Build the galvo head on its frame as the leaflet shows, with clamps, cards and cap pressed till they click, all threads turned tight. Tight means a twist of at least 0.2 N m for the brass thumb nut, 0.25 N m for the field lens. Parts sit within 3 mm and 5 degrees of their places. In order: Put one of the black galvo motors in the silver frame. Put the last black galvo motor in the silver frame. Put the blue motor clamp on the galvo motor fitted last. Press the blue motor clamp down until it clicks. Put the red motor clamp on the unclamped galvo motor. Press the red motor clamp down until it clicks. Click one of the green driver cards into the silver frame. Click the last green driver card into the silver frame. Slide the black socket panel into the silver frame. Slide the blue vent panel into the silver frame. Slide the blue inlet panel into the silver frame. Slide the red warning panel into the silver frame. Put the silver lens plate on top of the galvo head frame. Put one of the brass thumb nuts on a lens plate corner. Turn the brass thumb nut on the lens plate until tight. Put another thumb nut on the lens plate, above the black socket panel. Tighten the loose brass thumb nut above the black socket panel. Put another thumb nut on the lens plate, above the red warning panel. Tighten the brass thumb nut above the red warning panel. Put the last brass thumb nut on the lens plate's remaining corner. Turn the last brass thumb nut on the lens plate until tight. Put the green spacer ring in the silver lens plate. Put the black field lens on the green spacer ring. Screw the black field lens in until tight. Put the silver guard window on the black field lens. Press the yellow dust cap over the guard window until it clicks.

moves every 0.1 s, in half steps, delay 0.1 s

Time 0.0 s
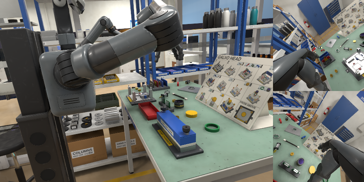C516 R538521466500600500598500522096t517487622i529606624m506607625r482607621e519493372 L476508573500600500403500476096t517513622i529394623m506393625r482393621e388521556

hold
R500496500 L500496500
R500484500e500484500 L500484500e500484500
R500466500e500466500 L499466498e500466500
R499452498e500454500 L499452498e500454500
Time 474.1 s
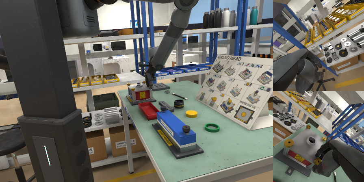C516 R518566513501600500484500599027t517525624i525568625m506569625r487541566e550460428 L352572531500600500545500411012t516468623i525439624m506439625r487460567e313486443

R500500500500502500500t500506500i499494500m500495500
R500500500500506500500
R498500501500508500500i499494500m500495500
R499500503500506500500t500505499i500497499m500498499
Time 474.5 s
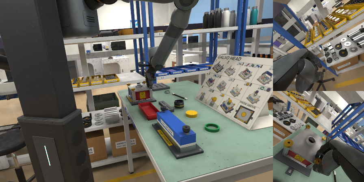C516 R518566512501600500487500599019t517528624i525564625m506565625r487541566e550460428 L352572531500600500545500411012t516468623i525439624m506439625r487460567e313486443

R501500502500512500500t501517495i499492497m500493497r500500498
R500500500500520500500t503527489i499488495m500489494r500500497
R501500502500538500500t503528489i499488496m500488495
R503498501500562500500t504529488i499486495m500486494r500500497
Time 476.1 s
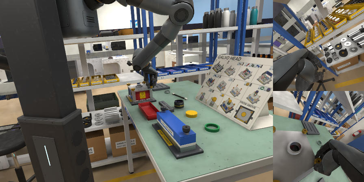C516 R518566513500600500567500574016t515530623i525561624m506564625r486543557e546473429 L352572531500600500545500411012t516468623i525439624m506439625r487460567e313486443

R505500496499548498500m500488495e487530519
R505500494499550498500
R505500494499540498500t508522492i499490496
R506502492497524499500t502517494i499493498m500490496
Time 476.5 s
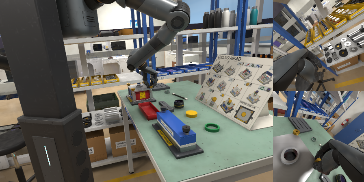C516 R518566514500600501586500551012t521533623i525559624m506565625r486543557e544478433 L352572531500600500545500411012t516468623i525439624m506439625r487460567e313486443

Rt500514495i500495498
Rt500513495m500489495
Rt500513496i500496498
hold
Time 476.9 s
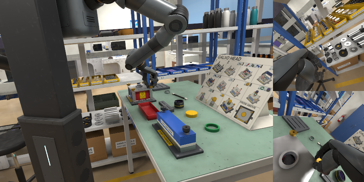C516 R518566514500600500589500545012t520533623i525559624m506565625r486543557e543481434 L352572531500600500545500411012t516468623i525439624m506439625r487460567e313486443

R505500488t500507498i500498499m500494498
R505500488500498500500t500501500i500500501m500500501
R505500488500494500500t500499500i500501500m500501500
R505500488497492499500t500498500i500501500m500501500
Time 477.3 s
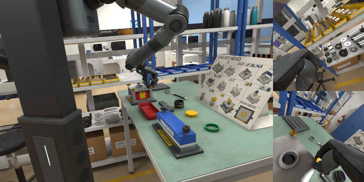C516 R518566514500600501589500546014t520532623i525560624m506566625r486543557e543481434 L352572531500600500545500411012t516468623i525439624m506439625r487460567e313486443

R503502489497484499500i500502499m500502499
R501502491498468501500t500498500i500501500m500503500
R501502496500440500500t500497499i500501499e521454481
R499502498500408500500m500501500
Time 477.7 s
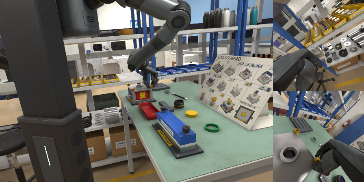C516 R519566513501600500583500556021t521529624i525565625m506568625r486543557e544478432 L352572531500600500545500411012t516468623i525439624m506439625r487460567e313486443

R497502499501388502500t499498499
R496502501499382503500t499499500
R497500499498396501500i500502501r500499503e513446500
R497498499501422502500t499500501r500499505 L498500501
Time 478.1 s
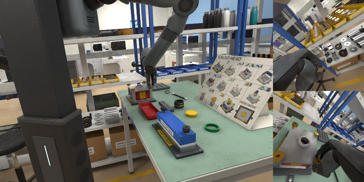C516 R518566513502600500514500599024t520526623i525565624m506569625r486543557e549465427 L353572531500600500545500411012t516468623i525439624m506439625r487460567e313487443

R497498499501452502500t499500501r500499504
R499500498501478502500i500501500
R501500497 L500500500
Rt499501500
